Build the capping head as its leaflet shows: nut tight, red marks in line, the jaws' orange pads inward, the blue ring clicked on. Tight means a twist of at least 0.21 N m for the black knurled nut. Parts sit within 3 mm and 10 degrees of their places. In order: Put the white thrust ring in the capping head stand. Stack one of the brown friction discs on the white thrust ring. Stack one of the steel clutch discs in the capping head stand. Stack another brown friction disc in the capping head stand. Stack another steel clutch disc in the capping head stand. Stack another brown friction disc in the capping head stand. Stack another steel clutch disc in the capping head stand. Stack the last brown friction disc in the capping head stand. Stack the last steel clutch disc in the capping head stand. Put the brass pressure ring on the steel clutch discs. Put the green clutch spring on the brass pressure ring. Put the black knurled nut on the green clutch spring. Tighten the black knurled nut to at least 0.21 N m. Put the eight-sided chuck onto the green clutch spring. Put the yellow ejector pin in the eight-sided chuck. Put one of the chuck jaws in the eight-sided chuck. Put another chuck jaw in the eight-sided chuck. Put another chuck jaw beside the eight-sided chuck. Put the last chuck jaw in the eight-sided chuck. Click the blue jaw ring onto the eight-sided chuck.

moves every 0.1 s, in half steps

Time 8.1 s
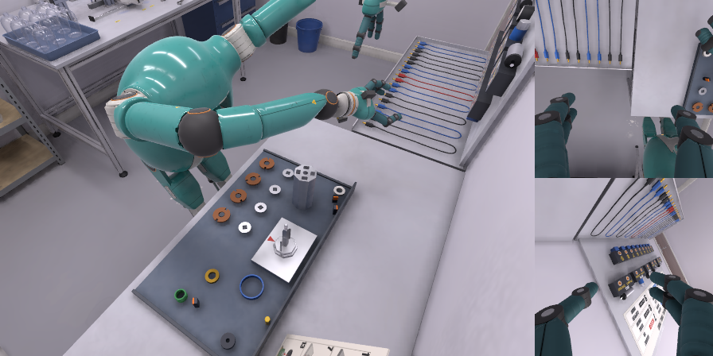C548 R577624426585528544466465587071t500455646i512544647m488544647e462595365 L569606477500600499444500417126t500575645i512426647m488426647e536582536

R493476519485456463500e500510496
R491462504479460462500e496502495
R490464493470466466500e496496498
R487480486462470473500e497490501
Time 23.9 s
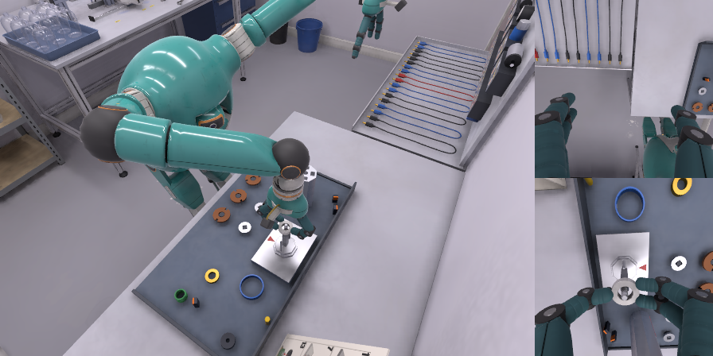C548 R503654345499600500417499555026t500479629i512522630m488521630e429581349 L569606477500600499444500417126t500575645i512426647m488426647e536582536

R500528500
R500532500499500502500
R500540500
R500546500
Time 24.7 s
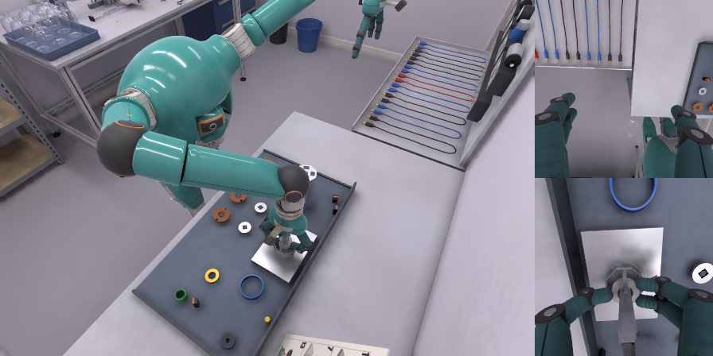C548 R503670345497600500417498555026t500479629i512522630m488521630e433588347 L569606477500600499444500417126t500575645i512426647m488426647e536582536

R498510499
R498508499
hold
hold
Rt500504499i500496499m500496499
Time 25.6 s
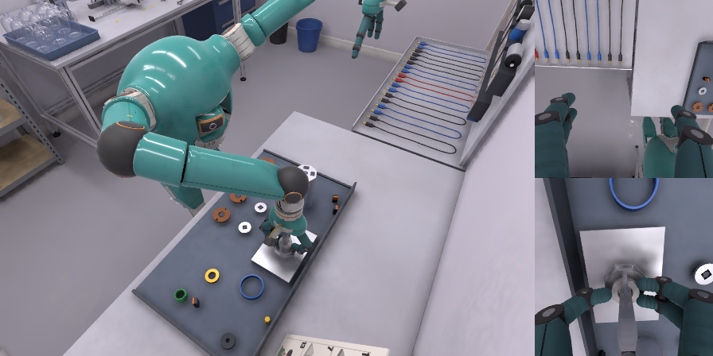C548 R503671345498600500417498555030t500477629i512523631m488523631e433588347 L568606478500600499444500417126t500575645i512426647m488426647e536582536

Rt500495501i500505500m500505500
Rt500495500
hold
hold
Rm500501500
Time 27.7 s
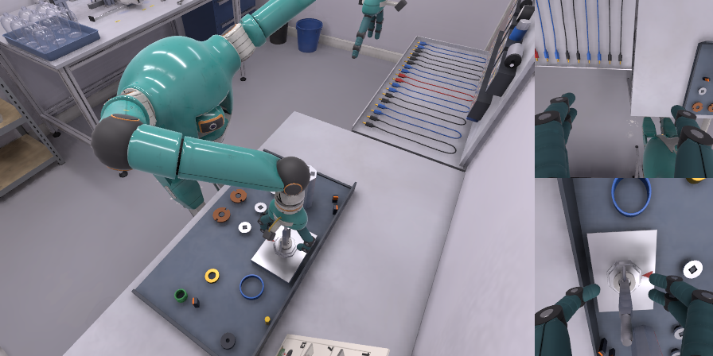C548 R503664345497600500417498555078t500453644i512548644m488547644e432585348 L569606477500600499444500417126t500575645i512426647m488426647e536582536

Rt500469506i500529506m500529506
Rt500481500
Rt500489498i500510499m500510499
Rt500495499m500506499
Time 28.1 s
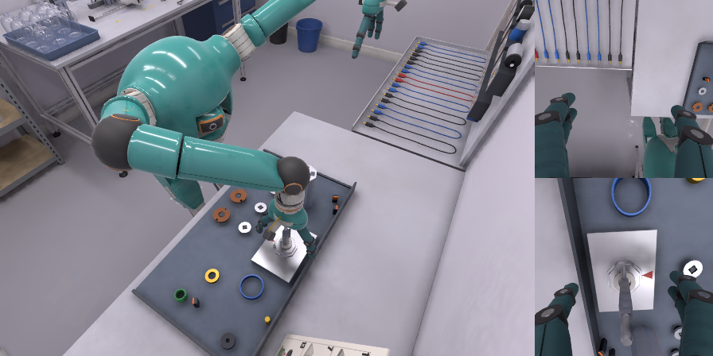C548 R503664345497600500417498555126t500427646i512572647m488571647e432585348 L569606477500600499444500417126t500575645i512426647m488426647e536582536

Rm500504500
Rt500499500
R500494500t500511500i500491500m500490500
R500482500t500513500i500488500m500487500
R498462499t500511500i500488500m500489500
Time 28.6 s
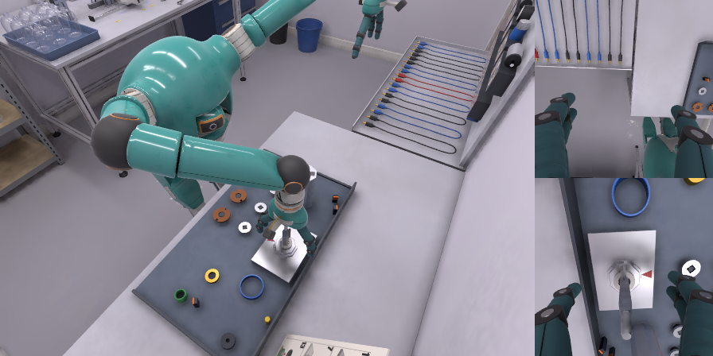C548 R503663345497600500417498555114t500434646i512565647m488565647e432584348 L569606477500600499444500417126t500575645i512426647m488426647e536582536

R497438501t500508500i500489500m500489500
R486422509t500506500i500489500m500489500
R469416520t500506500i500488500m500489500
R449428532t500506500i500489500m500489500e442478495
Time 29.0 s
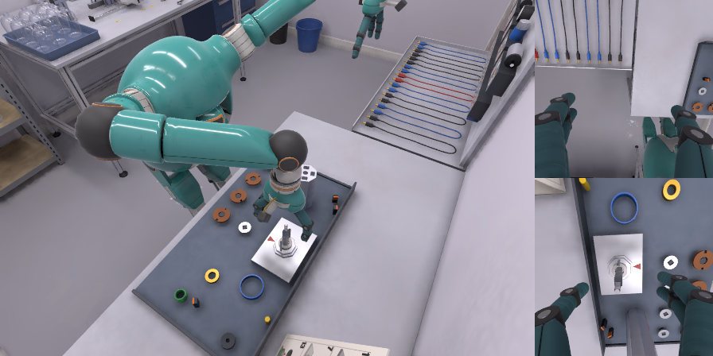C548 R499647347498600500417498556092t500443646i512552647m488552647e426578349 L569606477500600499444499417126t500575645i512426647m488426647e536582536

R432448544500502500500t500507500i500488500m500489500e428488487
R420470549501502498500t500507500i500490500m500489500e422504482
R417488551t500508500i500495500m500496500e422512482
R414500552t500509500i500496500m500495500e427524480
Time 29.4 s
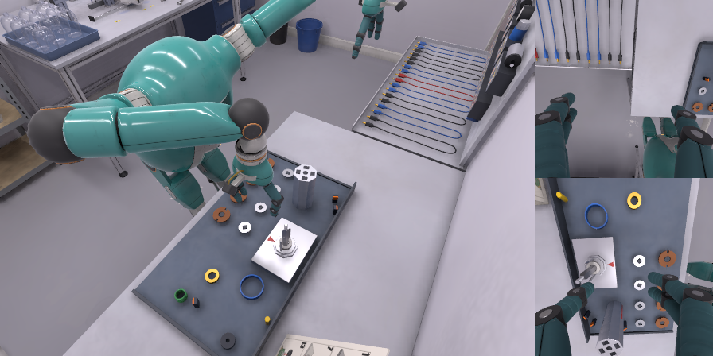C548 R483639357499600500417499556072t500451646i512540647m488541647e409578346 L568606477500600499444500417126t500575645i512426647m488426647e536582536

R412504556t500509500i500498500e429530481
R416520553502500501500t500498500i500498500m500498500e434534484
R423538548t500503499i500495499m500494499
R438560537502500501500t500500499i500499500m500499500
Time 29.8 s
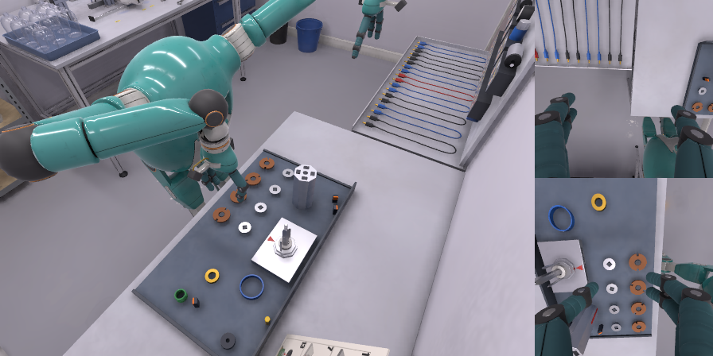C548 R465643368500600499417500556065t500456646i512537647m488538647e395585342 L568606477500600499444499417126t500575645i512426647m488426647e536582536

R457582527t500506499i500497499m500497499
R476590515t500503500i500502500m500502500
R492588507501500498500
R499570502
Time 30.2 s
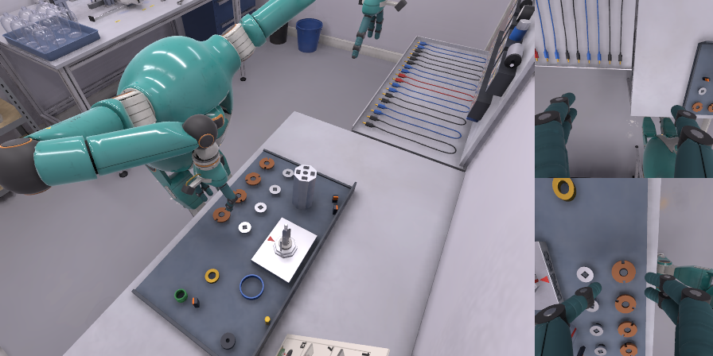C548 R459662372500600500417500556059t500460645i512537646m488537646e392591340 L569606477500600499444500417126t500575645i512426647m488426647e536582536

R500546500
R499526502
R499510502e504496502
hold
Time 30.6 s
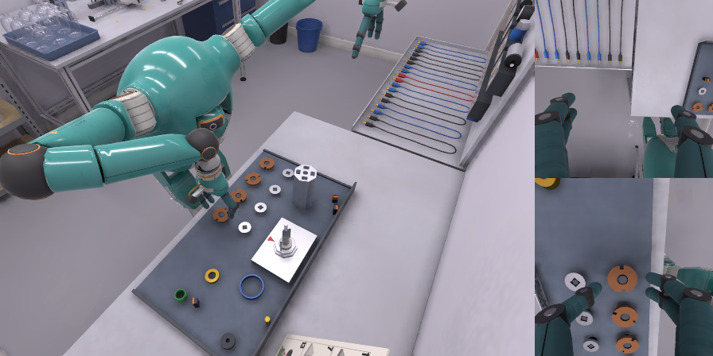C548 R458669372500600500417500556060t500461645i512538646m488538646e393592339 L569606477500600499444500417126t500575645i512426647m488426647e536582536

hold
hold
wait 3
R501506498
R502514496502500501500
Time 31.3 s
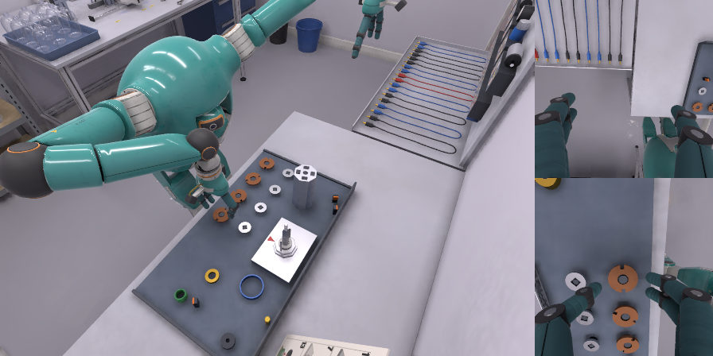C548 R458669372500600500417500556060t500461645i512538646m488538646e393592340 L569606477500600499444500417126t500575645i512426647m488426647e536582536

R504524497
R504530497
R503526499
R500516500
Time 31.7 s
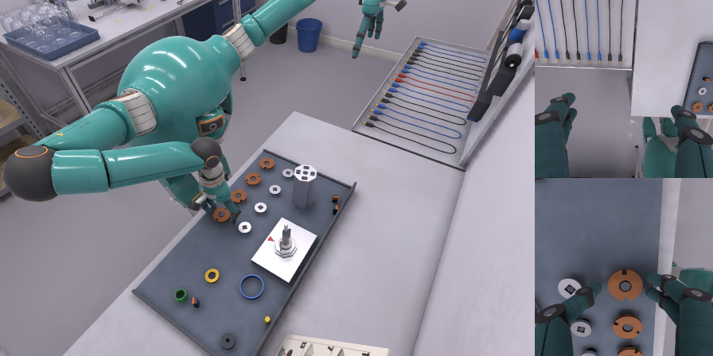C548 R459674372500600501417499556060t500461645i512538646m488538646e396593339 L569606477500600499444500417126t500575645i512426647m488426647e536582536

R500508500500498500500
hold
R500500500
hold
Rt500504500i500496500m500496500
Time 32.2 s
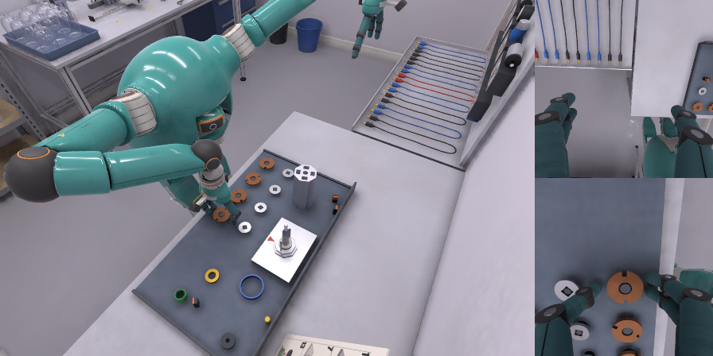C548 R459675372500600501417499556060t500461645i512538646m488538646e396594339 L569606477500600499444500417126t500575645i512426647m488426647e536582536

Rt500512500i500488500m500488500
Rt500512500m500488500
Rt500503500i500498500m500498500
Rt500506498i500496499m500495499
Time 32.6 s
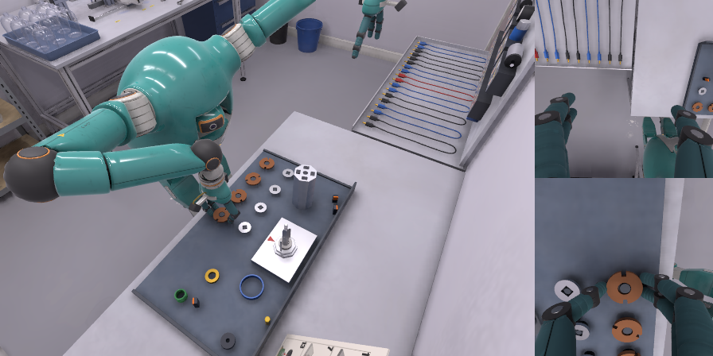C548 R459675372500600501417499556045t500468646i512530647m488531647e396594339 L569606477500600499444500417126t500575645i512426647m488426647e536582536

Rt500513496i500492498m500490497
Rt500516496i500488498m500487497
Rt500514496i500489498
Rt500516496i500488497m500486497
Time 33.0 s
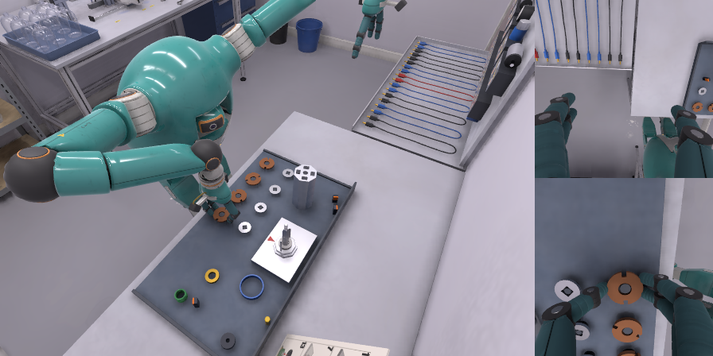C548 R459675372500600501417500556041t500471645i512528646m488530646e396594339 L569606477500600499444500417126t500575645i512426647m488426647e536582536

hold
hold
R500486500
R500470500
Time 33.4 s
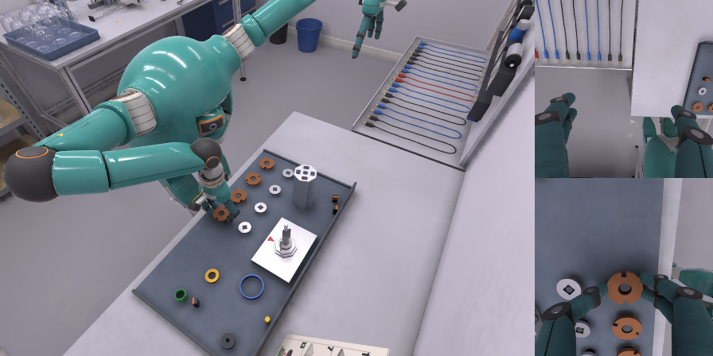C548 R459673372500600501417500555041t500471645i512528646m488530646e395593339 L569606477500600499444500417126t500575645i512426647m488426647e536582536

R504442497
R507420495
R517404489e496474512
R531404480e510468512
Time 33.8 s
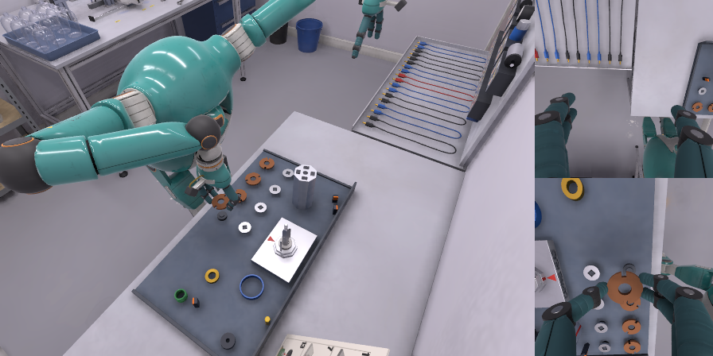C548 R462655370500600501417500556041t500471645i512528646m488530646e393590340 L568606477500600499444500417126t500575645i512426647m488426647e536582536

R551414468
R567434458
R580456451
R588476444
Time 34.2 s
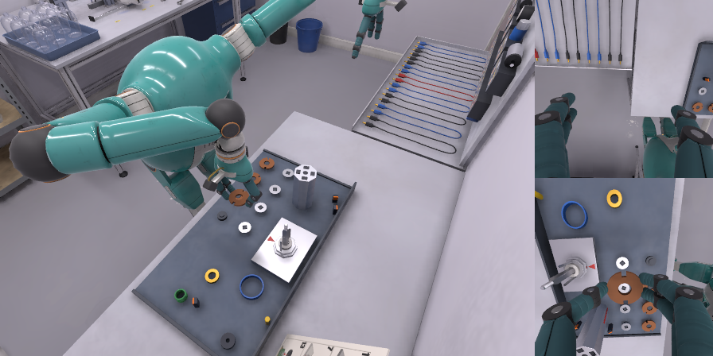C548 R477642360500600501417499555041t500471645i512528646m488529646e403584342 L569606477500600499444500417126t500575645i512426647m488426647e536582536

R590492443e577490508
R590498443e579494512
R588502444e578500514
R578504450496500498500
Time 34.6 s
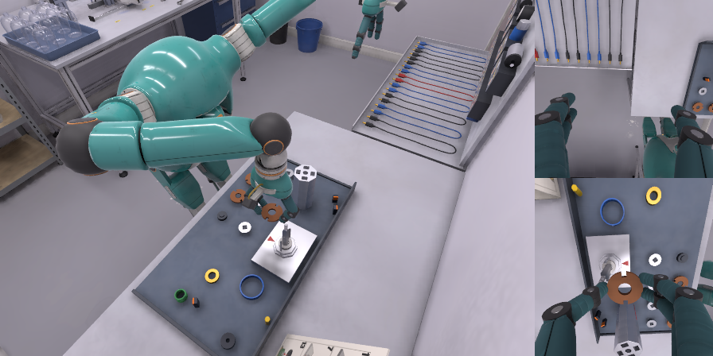C548 R497642348499600502417498555041t500471645i512528646m488529646e420583344 L569606477500600499444500417126t500575645i512426647m488426647e536582536

R552506464
R529510479
R512508490
hold
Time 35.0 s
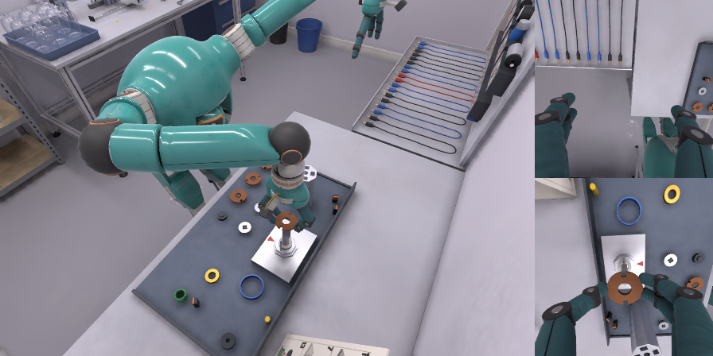C548 R502643344500600500417500555041t500471645i512528646m488529646e427585346 L568606477500600499444500417126t500575645i512426647m488426647e536582536

R500502500
hold
hold
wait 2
R500506500
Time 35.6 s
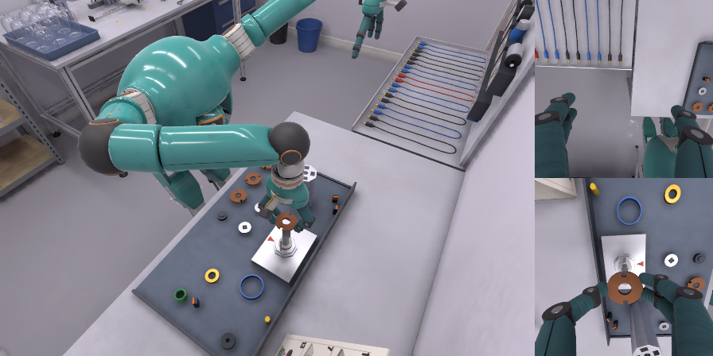C548 R502644344500600500417500555041t500471645i512528646m488529646e427585346 L569606477500600499444500417126t500575645i512426647m488426647e536582536

R499514502
R499526502
R500534500
R501532498502502501500
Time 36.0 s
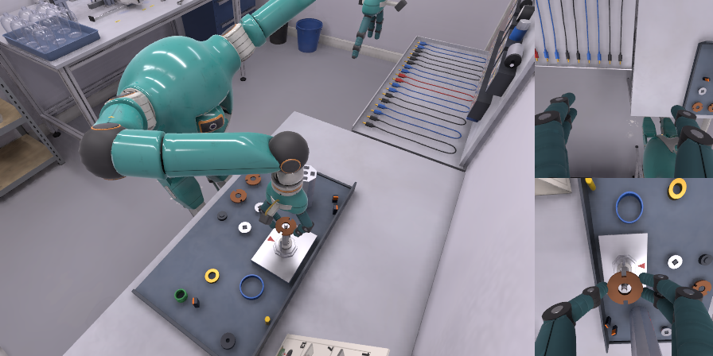C548 R502649345500600500417500556041t500471645i512528646m488529646e427587345 L569606477500600499444500417126t500575645i512426647m488426647e536582536

R500526500
R500524500
R500524500
R500526500
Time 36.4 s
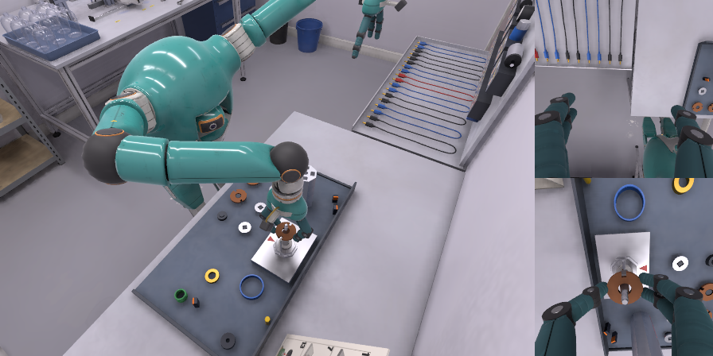C548 R502655345500600501417499556041t500471645i512528646m488529646e428589344 L569606477500600499444500417126t500575645i512426647m488426647e536582536

R500526500
R500526500
R500528500
R500534500
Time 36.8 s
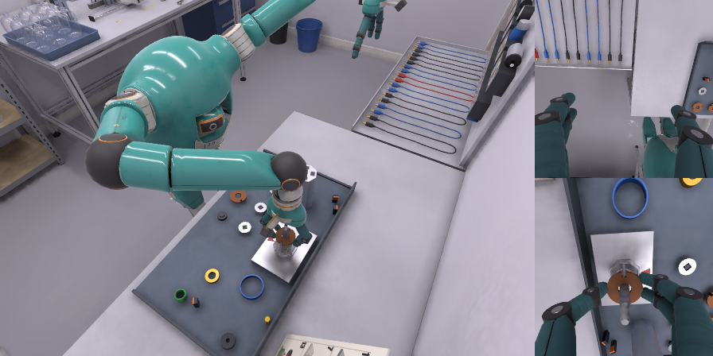C548 R502661345500600501417499556041t500471645i512528646m488529646e428591343 L569606477500600499444500417126t500575645i512426647m488426647e536582536

R500538500502500501500
R500530500
R500520500
hold
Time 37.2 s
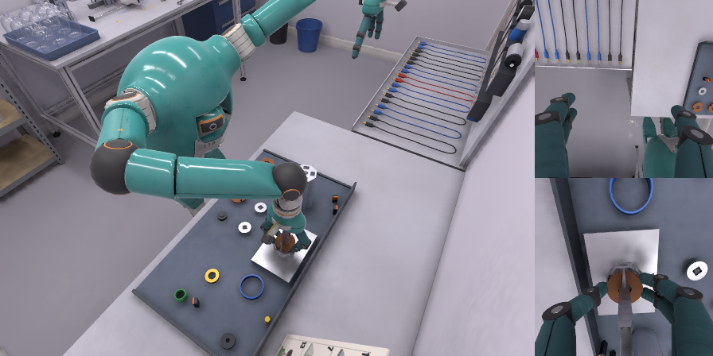C548 R502667345499600502417498556041t500471645i512528646m488529646e429594342 L569606477500600499444500417126t500575645i512426647m488426647e536582536

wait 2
Rt500508498i500494499m500493499
Rt500500499i500499500m500499500
Rt500499500i500502500m500501500
Rt500498500i500503500m500503500
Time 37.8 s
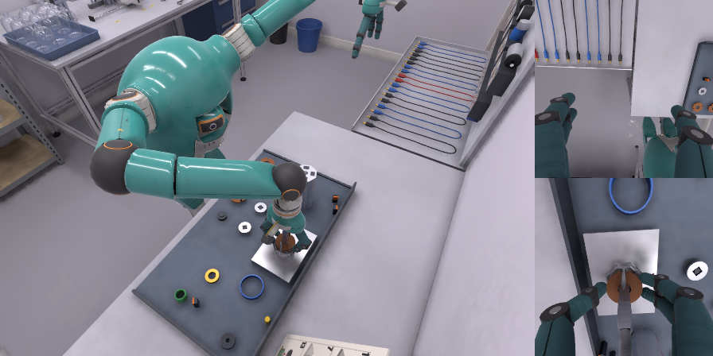C548 R502667345499600502417498556045t500468645i512529646m488531647e429594342 L569606477500600499444500417126t500575645i512426647m488426647e536582536

Rt500497500i500504500m500504500
Rt500495500i500505500m500505500
Rm500503500
hold
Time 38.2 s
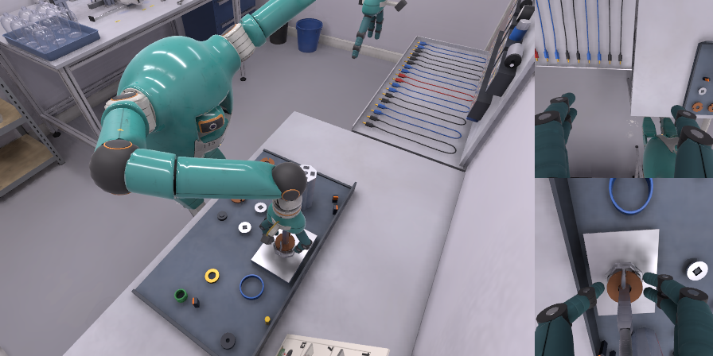C548 R502667345499600502417498556054t500464645i512534646m488535647e429594342 L569606477500600499444500417126t500575645i512426647m488426647e536582536

hold
Ri500501500
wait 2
R500490500t500504500i500495500m500495500
R500474500e497484505
R500450500t500504500m500495500e495474509
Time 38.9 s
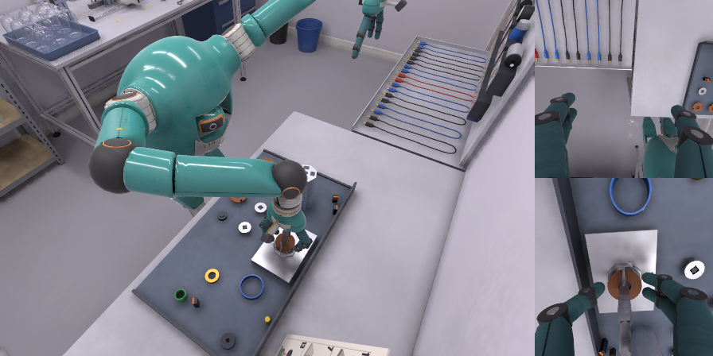C548 R502664345499600502417498556049t500466645i512532646m488532647e429593343 L569606477500600499444500417126t500575645i512426647m488426647e536582536

R500428500t500501500i500499500m500499500
R499412502499502502500t500505499i500497499m500496499
R495406509499504502500t500503500i500498500m500499500
R486418531500508500500t500504500i500497500m500497500
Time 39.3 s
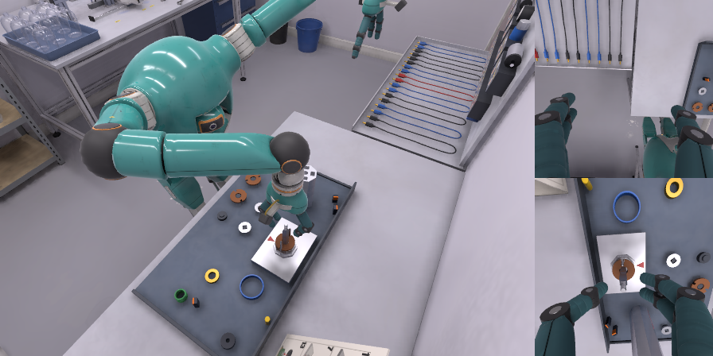C548 R502646345499600501418498557042t500470645i512529646m488529646e427586345 L569606477500600499444500417126t500575645i512426647m488426647e536582536

R474434554500510500500t500499501i500501501m500500501
R463460575500512500500t500499500i500500501
R459486587500514500500t500499500m500501500e468474506
R457502591500516500500e474476507
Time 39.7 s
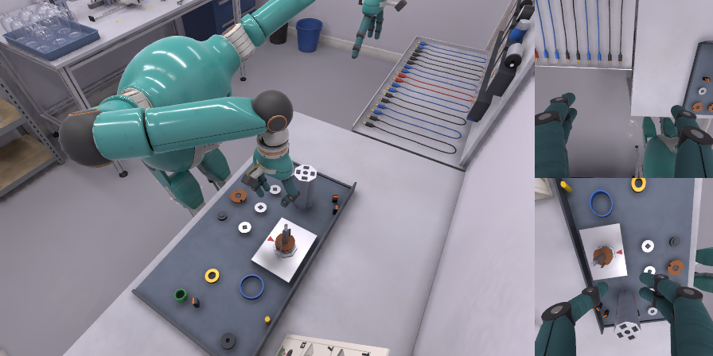C548 R495637360500600501424499565042t500470645i512529647m488529647e421580347 L568606477500600499444500417126t500575645i512426647m488426647e536582536

R459512587500516500500e479484505
R466538575502516501500e488496501
R473566556502516501500e500508496
R486584531502516501500e509516491
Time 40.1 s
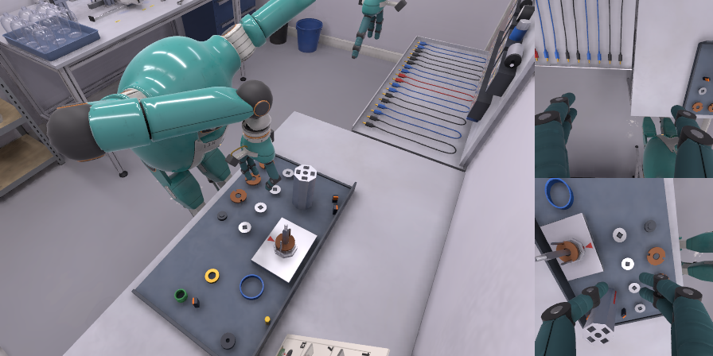C548 R487645376500600500432500574042t500470645i512529647m488529647e419578347 L568606478500600499444500417126t500575645i512426647m488426647e536582536

R494594511502514501500e516522490
R499592502500512500500
R500580500501510498500
R500558500
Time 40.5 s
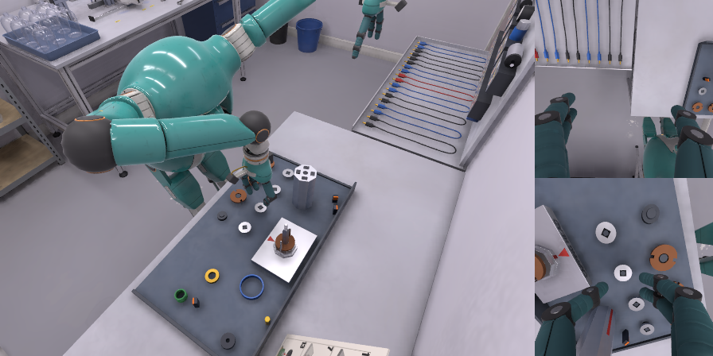C548 R486664378500600500440500580042t500470645i512529647m488529647e423584345 L569606477500600499444500417126t500575645i512426647m488426647e536582536

R500534500500502500500
R500516500
hold
hold
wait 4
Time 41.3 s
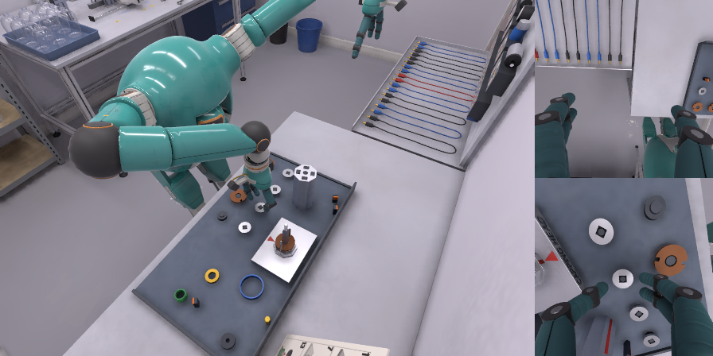C548 R486669378500600500440500580042t500470645i512529647m488529647e424586344 L569606477500600499444500417126t500575645i512426647m488426647e536582536

R501506498
R501512498500502500500
R502522496
R502528496
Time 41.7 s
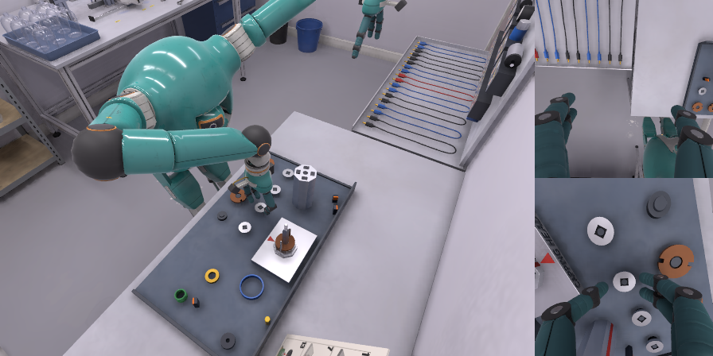C548 R487672377500600500441500581042t500470645i512529647m488529647e425587344 L569606477500600499444500417126t500575645i512426647m488426647e536582536

R501524498
R500514500
hold
R499502502
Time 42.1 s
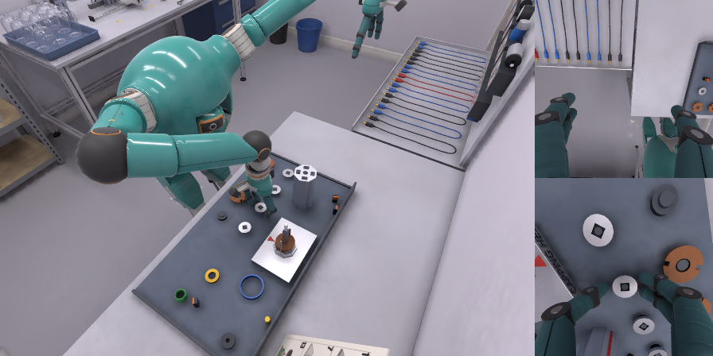C548 R487675377500600500441500581042t500470645i512529647m488529647e426588344 L569606477500600499444500417126t500575645i512426647m488426647e536582536

R500502500
hold
Rt500503501i500495500m500496500
Rt500511501i500489500m500488500
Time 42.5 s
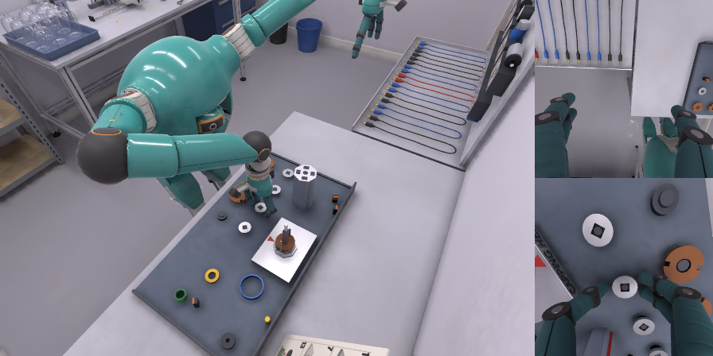C548 R487675377500600500441500581039t500471646i512526647m488527647e426588344 L569606477500600499444500417126t500575645i512426647m488426647e536582536

Rt500511500i500494499m500489500
Rt500506500i500494500m500495500
Rt500503499i500497499m500498499
Rt500508497i500493498m500494498
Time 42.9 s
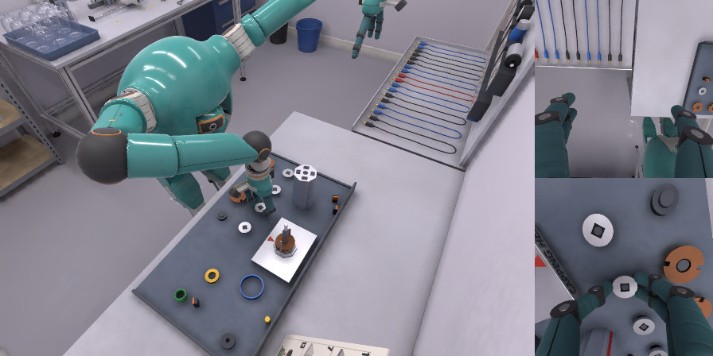C548 R487675377500600500441500581028t500477646i512522647m488522647e426588344 L569606477500600499444500417126t500575645i512426647m488426647e536582536

Rt500513495i500490497m500490497
Rt500514495i500489497m500489497
Rm500489496
hold
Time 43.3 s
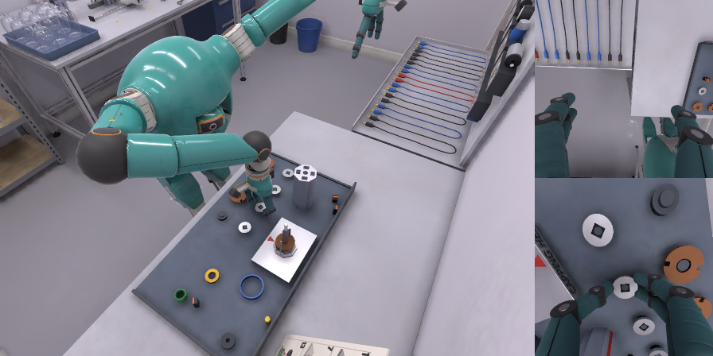C548 R487675377500600500441500581026t500478645i512521647m488521647e426588344 L569606477500600499444500417126t500575645i512426647m488426647e536582536

hold
R500488500
R500474500
R500452500500498500500
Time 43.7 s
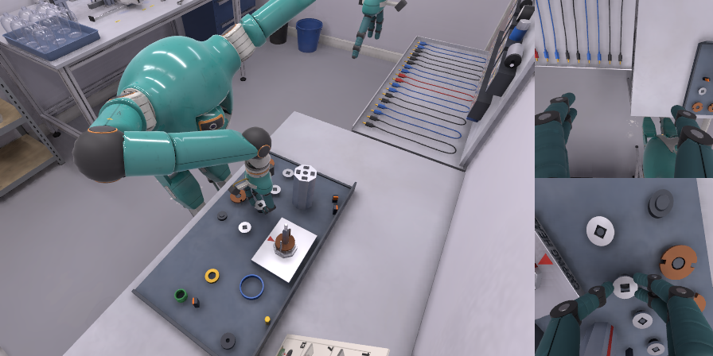C548 R487671377500600500441500581026t500478645i512521647m488521646e425587344 L569606477500600499444500417126t500575645i512426647m488426647e536582536

R501432498500494500500e480472508
R504416493500490500500e477466510
R507406486500486500500
R511408474500482500500
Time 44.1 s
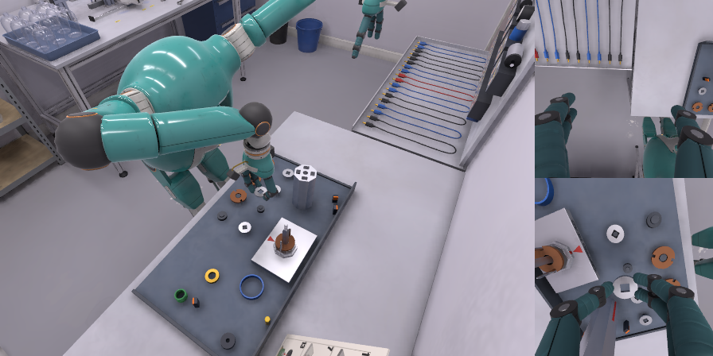C548 R488653375500600500434500575026t500478645i512520647m488521646e420581346 L568606478500600499444500417126t500575645i512426647m488426647e536582536

R518416462500482500500
R528434442500482500500
R536454426497480501500
R538478418497480501500
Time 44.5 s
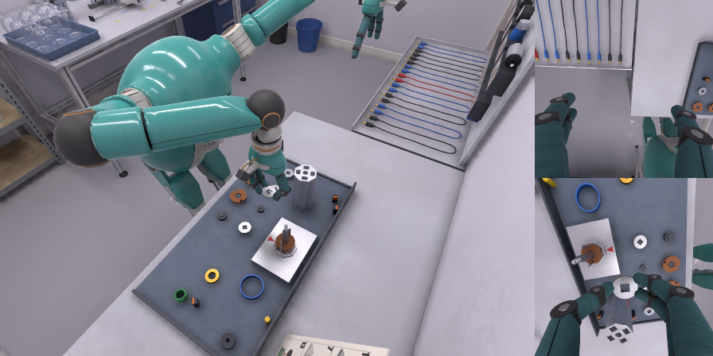C548 R494640362500600500424500565026t500478645i512520647m488521646e420580346 L568606477500600499444500417126t500575645i512426647m488426647e536582536

R540494415500484500500e526508502
R538506418500486500500
R533508432498488499500
R519516458498492499500
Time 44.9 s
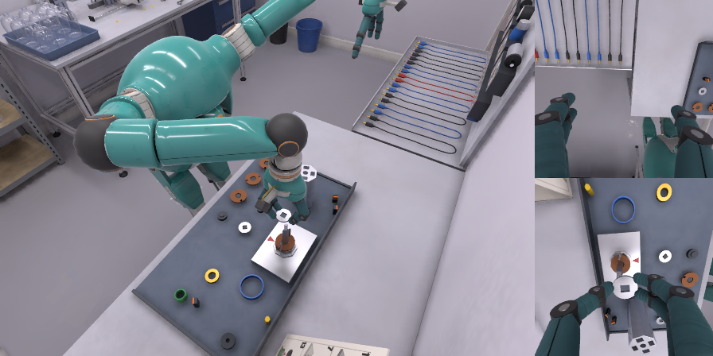C548 R502641346500600501418499557026t500478645i512520647m488521646e426583346 L569606477500600499444500417126t500575645i512426647m488426647e536582536

R508520484498496499500
R502514496
hold
hold
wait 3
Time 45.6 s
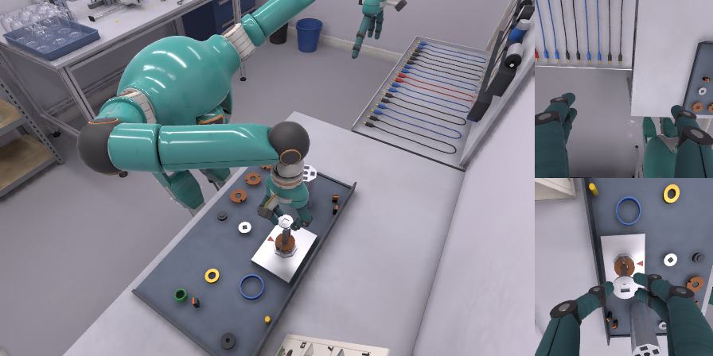C548 R502643345500600500417500556026t500478645i512520647m488521646e427585346 L569606477500600499444500417126t500575645i512426647m488426647e536582536

hold
R502508501
R502518501
R502528501499502502500
R501536498
